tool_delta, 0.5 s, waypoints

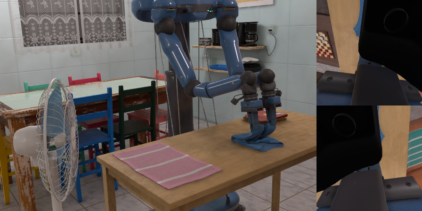R 426 464 1522, 10 98 -17, 50 -20 -85, 7. L 529 465 1582, 10 98 -17, -49 20 85, 6. Base. Camera 1348, -1 22 98, 100 4 0

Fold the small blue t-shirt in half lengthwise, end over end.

R499511547517500500499 L500489546483501500499 B500500500
